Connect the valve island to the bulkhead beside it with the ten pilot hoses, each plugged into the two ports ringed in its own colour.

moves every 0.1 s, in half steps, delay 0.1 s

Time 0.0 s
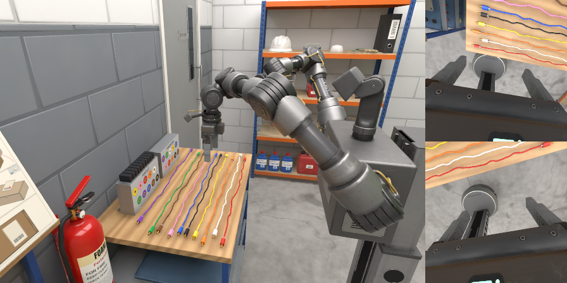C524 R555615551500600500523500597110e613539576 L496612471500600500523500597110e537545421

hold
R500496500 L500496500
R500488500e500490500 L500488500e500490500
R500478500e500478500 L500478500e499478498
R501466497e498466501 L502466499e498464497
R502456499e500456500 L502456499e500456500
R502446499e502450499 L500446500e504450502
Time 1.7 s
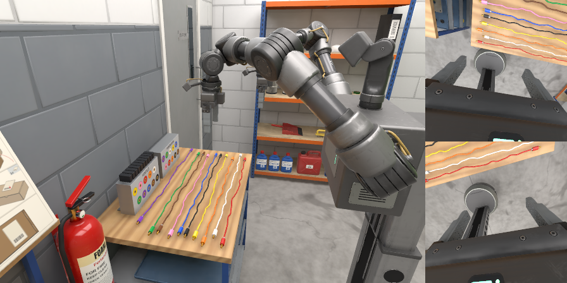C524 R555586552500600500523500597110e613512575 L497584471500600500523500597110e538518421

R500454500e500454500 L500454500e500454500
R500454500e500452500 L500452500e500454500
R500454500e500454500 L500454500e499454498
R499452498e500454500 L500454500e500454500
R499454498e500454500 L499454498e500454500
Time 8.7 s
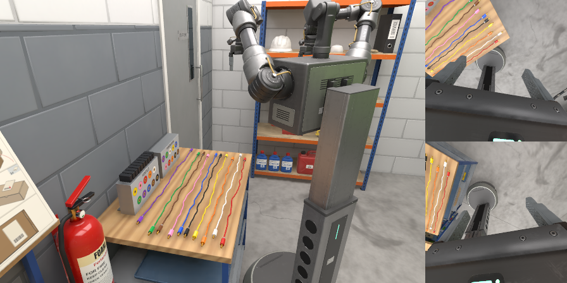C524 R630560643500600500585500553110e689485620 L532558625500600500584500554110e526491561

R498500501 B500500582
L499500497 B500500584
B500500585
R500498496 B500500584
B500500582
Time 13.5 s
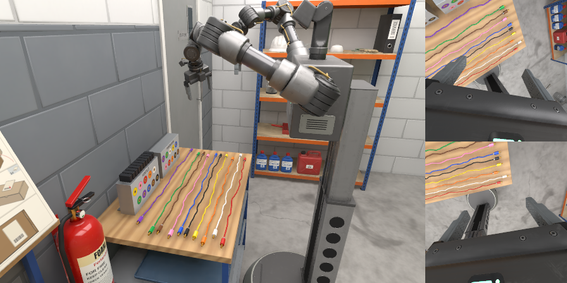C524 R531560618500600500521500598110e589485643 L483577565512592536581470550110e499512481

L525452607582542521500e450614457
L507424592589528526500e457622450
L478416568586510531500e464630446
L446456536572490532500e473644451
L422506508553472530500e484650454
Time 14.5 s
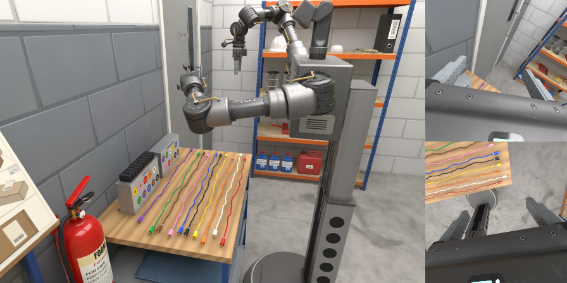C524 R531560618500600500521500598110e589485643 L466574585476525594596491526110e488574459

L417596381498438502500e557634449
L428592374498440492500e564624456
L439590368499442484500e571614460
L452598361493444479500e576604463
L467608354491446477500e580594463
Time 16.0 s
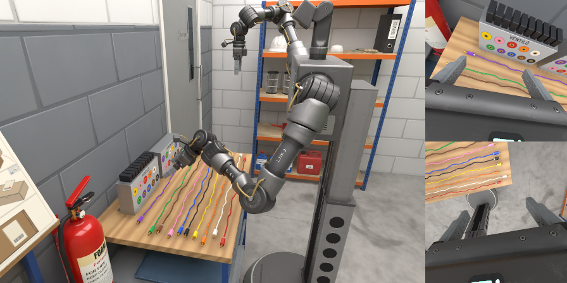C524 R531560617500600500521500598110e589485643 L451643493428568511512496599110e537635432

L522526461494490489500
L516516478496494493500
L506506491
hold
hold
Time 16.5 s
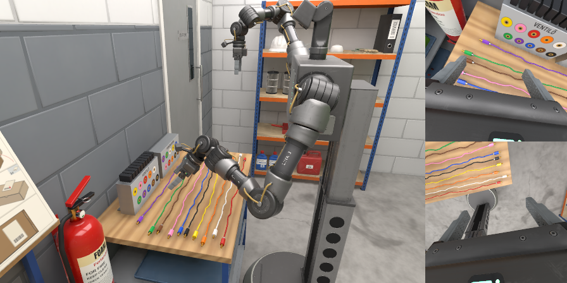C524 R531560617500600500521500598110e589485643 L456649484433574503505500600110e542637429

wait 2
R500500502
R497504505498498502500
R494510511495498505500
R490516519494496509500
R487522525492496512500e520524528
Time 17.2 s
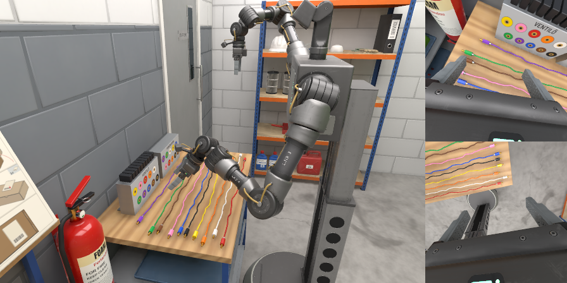C524 R531561618499600499520502598110e590486645 L455649484433574503505500600110e542636429

R482528530489494515500e526530533
R478534533488492519500e531540542
R475540538487492523500e535552550
R474548540485492526500e538564555
R470554543483494528500e543574556
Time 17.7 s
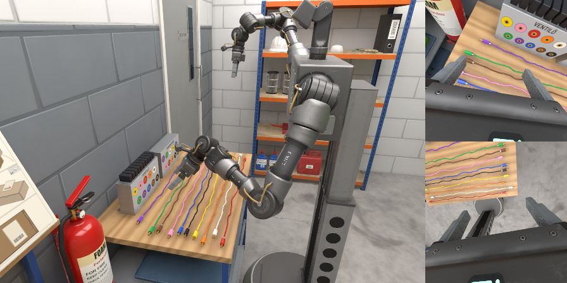C524 R526568626486598489514513598110e596495654 L455649484433574503505500600110e542636429

R469562545484494532500e547586557
R466568544485498536500e550596555
R468574542486500538500e552608552
R467580538486502540500e553620548
R468586533486504542500e551632540
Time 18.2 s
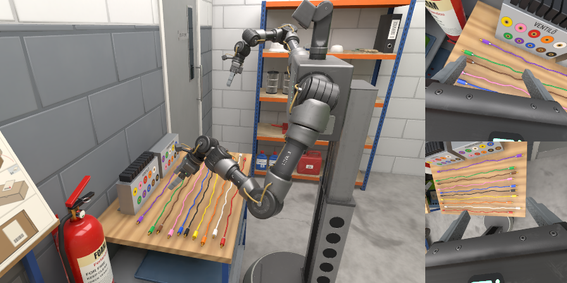C524 R519584636461589476505528596110e607516667 L455649484433574503505500600110e542636429

R469592527486510542500e554640532
R470598521488514539500e550648522
R472600512489518537500
R474604503493522534500e540660498
R473604500496526531500e534662485
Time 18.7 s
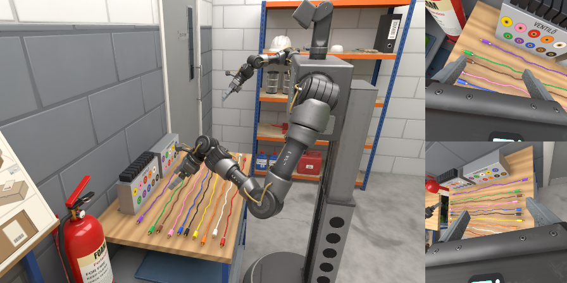C524 R511606642433568472501539592110e618549674 L456649484433574503505500600110e542636429

R471600498502530528500e525662472
R467594501509532523500
R467588501514534516500
R468586493516534507500
R471584478516530499500
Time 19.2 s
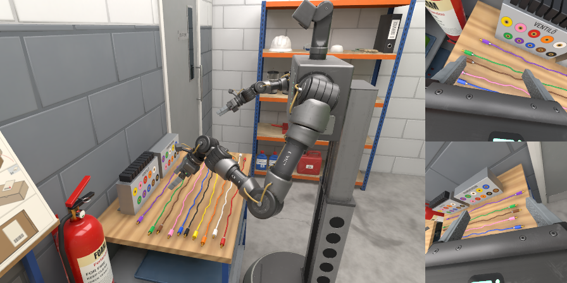C524 R504630643415553492515538591110e623587667 L456649484433574503505500600110e542636429

R469580462515526493500
R469568449516522490500
R465554442516518486500
R461538441515516485500
R457522442515512483500e426574422
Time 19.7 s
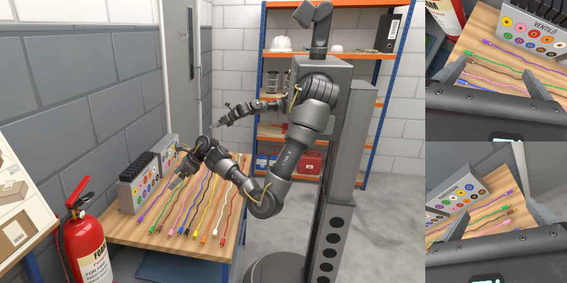C524 R495649632420557518537523590110e611621646 L456649484433574503505500600110e542636429

R458512437512508481500e424564422
R462504435510504481500e425552426
R467500433508500482500e428540431
R474498434508496480500e435530436
R478494437506496482500e441522443
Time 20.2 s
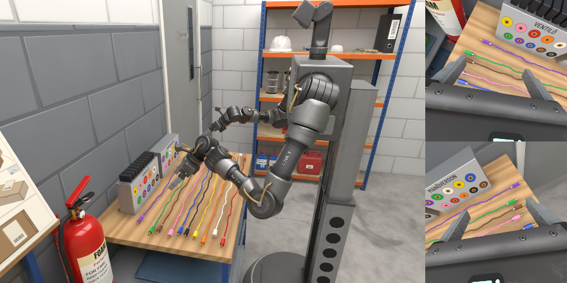C524 R487651618429566527543509590110e596632631 L455649484433574503505500600110e542636429

R484494442503494485500e449516452
R487494450501494487500
R490492463502496489500
R494496473500496492500
R497498484
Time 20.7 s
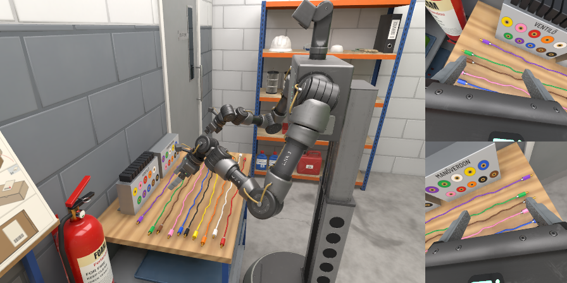C524 R482650605437573526539501592110e584635620 L455649484433574503505500600110e542636429

R500500492500498498500
hold
hold
hold
R502500502500502500493 L502500498500498500493
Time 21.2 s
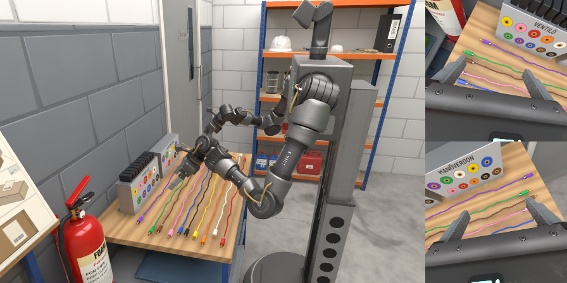C524 R482649603438574525538500592110e583636617 L455649484433574503505500600110e542636429

R515506503498510500500e500480539 L512506489502490500500
R530514506496520501483e500464567 L524514479504480499483
R547524510494530501500e498450586 L538524469508470498500
R558528512493536504487e495448581 L545528464510464498490e465450424
R562532513491540504500e494452569 L549532461510460498500e465448434
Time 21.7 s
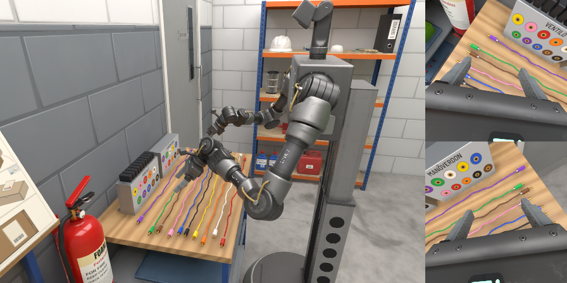C524 R488653604442575532551503586086e583630628 L461653480434575496490497599086e538632421

R564532513490540502490e496460550 L549532459508460498489
R564532511490540502500e497472533 L550534459510462498500
R564532511490540502490e503482522 L552532458510462498490
R564532511490540502500e507490515 L553532460510460498500
R564530511490540502490 L551532463510460498490
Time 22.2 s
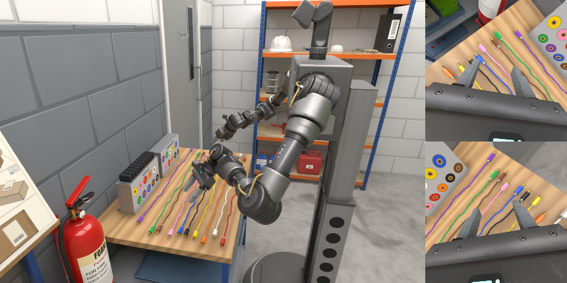C524 R504660607453576544577511563063e582621641 L473660470438576481458489590062e532621408

R564532511490540502500 L551534463510460498500
R564532511490540502489 L551532463510462498490
R564532511492540502500 L551532461508462498500
R565532509492540502489 L553532460508462498489
R565532509490540502500 L553532462509460496500
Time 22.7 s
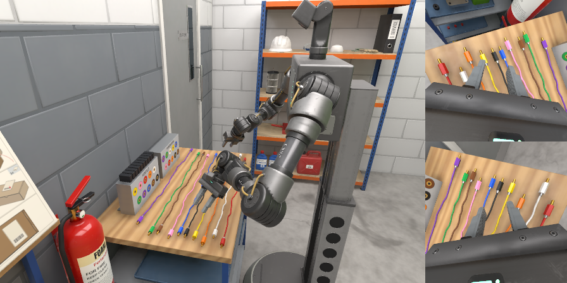C524 R519668610467579552593516534034e585620642 L485668460448579468431483571035e534620404

R563532509490538502496 L554530464510460498496
R565534509490538502500 L554532464510460498500
R565532509490538502500 L553532462510462498500
R563532507488540502500 L551532463512462498500
R560530506488538502500 L550530465512464498500
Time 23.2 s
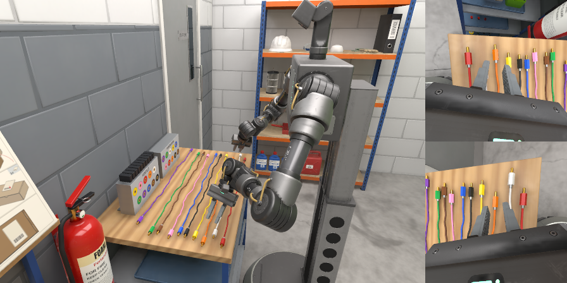C524 R535676612483583553598520500027e593622642 L498676451462583460412480543027e541622401

R552526505490532502500 L543526470510470498500
R540520506492524502500 L532520479508476498500
R521512504 L518512488
hold
L500500500500500498500
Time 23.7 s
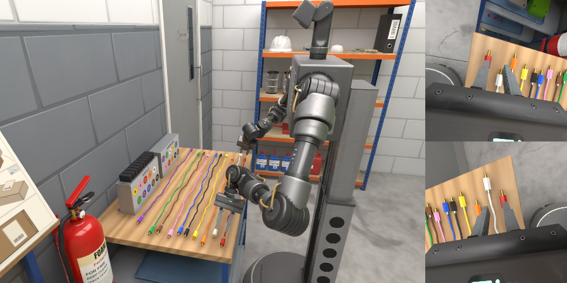C524 R545681613492586550596521479027e601624642 L506681446471586459405479523027e549623398

R500500500500500500500 L500500500
hold
hold
R502508502498500492500 L502508500499500494500
R503520503497500486500 L503520497498498488500
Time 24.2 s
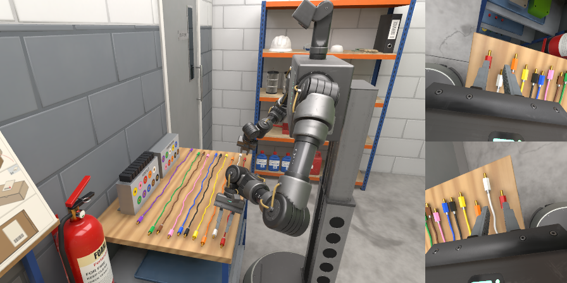C524 R545681613492586550596521479027e601624642 L506681446472586458405480523027e549624398

R505532505495500478500 L505532495496498480500
R508538507495500475500 L507538492495498477500
R509538506495500477500 L507538494495498477500
R507534505497500484500 L507536496496500482500
R504530501498498492500 L503532497498500490500
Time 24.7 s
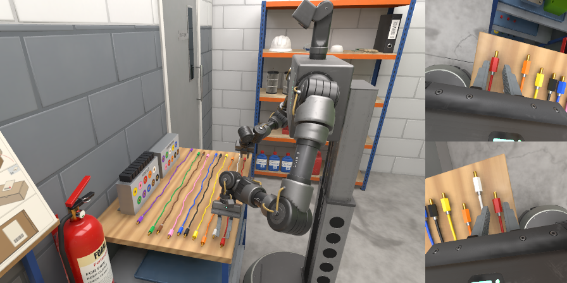C524 R546689614508588546598502478027e603630634 L507689444487588455403497522027e554630404

R502528500499500496500 L502528498
R500518500 L500516500
R500508500500500500500 L500506500
hold
R500500500 L500500500
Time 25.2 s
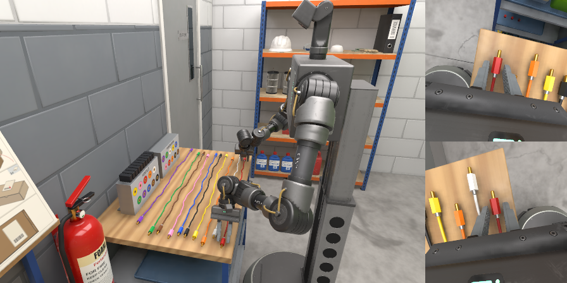C524 R547694614510588546598500479027e604633630 L508694444489588455403500522027e556633408

hold
R500498500500500500473 L500500500500500500473
L500500500
hold
hold
hold
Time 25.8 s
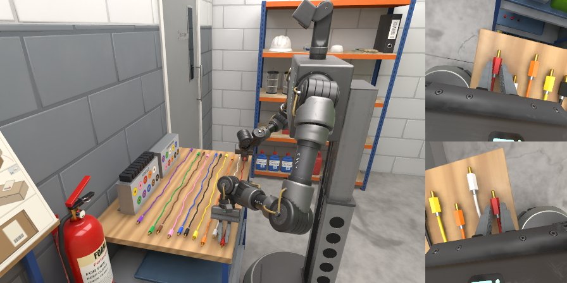C524 R547694614510588546598500479015e604633630 L508694444489588455403500522015e556633408

hold
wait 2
R496486499501494506500 L499484504499506506500
R491468496504486511500 L495468507501514512500
R486448491506478519500 L490448512502522518500
R479440486507472521500 L484440522504528520500
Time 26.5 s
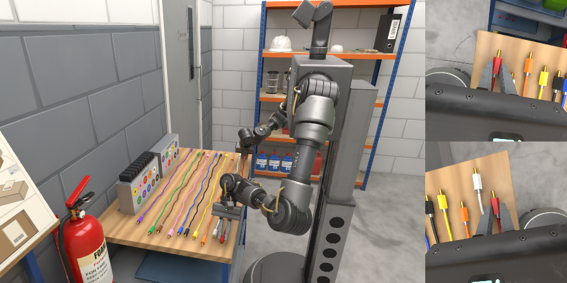C524 R546690614503588548599505485015e603631633 L507690445482588455404495528015e554631405

R457442481505466515500 L469440535502534518500
R434450477504462509500 L451450549500538510500
R412464472502460502500 L433464559498540502500
R399474468502458498500 L422474568498542498500
R397480467501458494500 L419478570495542497500
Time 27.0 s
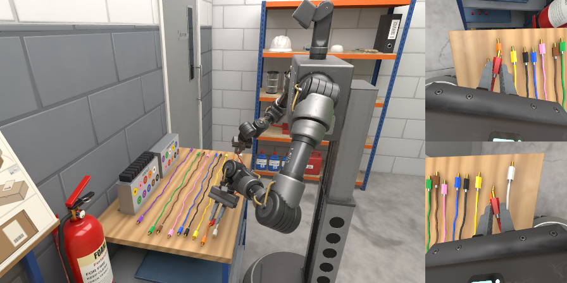C524 R531678609480585548598514515015e595625640 L496678456462585465418486555015e544625402

R397478469503458493500 L421480570495542497500
R397478467501458496500 L419478570495542497500
R395478467501458496500 L419478572497542497500
R395478467501458496500 L419478572497542497500
R395478467503458495500 L421480572495542497500
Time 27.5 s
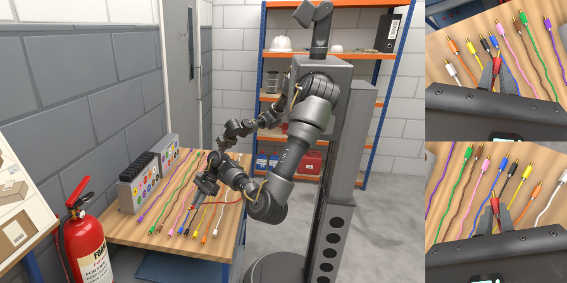C524 R506673601469586540587509548015e585631628 L477673473454586477441491580015e540631417

R396478465503458495500 L421478570495542497500
R396480465503458495500 L421478570495542497500
R397480467501458496500 L421478572495542497500
R397480467501458496500 L421478572495542497500
R397478467502458498500 L421478572497542497500
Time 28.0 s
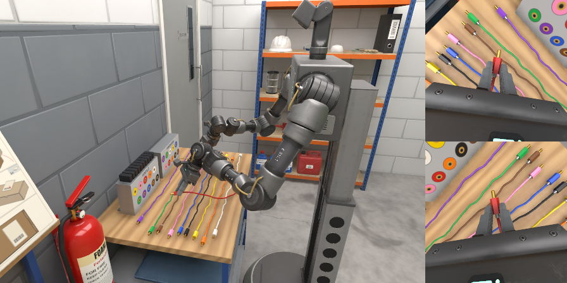C524 R481668593461587529566504575015e573635611 L458668490451587490473496596015e537636437

R396478465503458497500 L421480572497542497500
R399480466503458497500 L423480572495542497500
R403486465501460496500 L425482569495540497500
R417512475501464496500 L436492555498534498500
R435540481502472498500 L449502539500528500500
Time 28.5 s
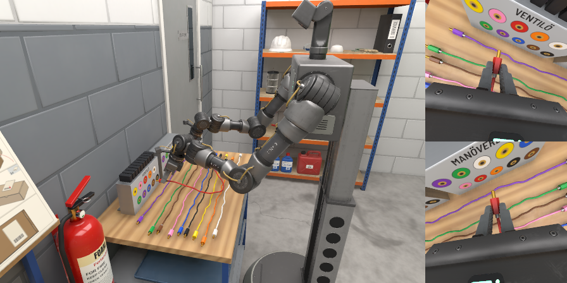C524 R456664585456588516537501593015e557631594 L439663507453588503507500600015e528632460

R458566495500480500500 L466514522500520500500
R475576499500488502500 L476518513500514500500
R486576503500492502500 L485520505500508500500
R489566504500494500500 L489516504500506500500
R493540504 L494510501
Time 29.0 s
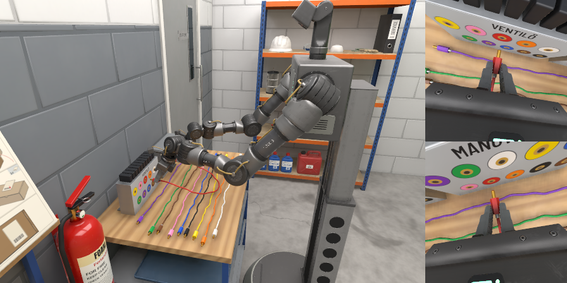C524 R448680583454588511523500597015e549627591 L432667512454588510521500598015e523627466

R498516502500498500500
hold
R502500502
hold
hold
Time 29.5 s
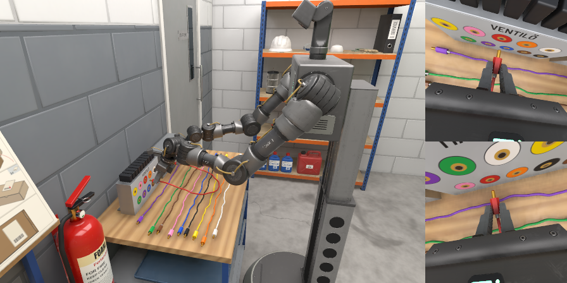C524 R447683584454588510522500598015e548626590 L431668512454588510522500598015e522626466

R494500501 L494500501
R484500503 L484500501
R477498505 L475500505
R471498506 L469500507
R470500504 L469500507
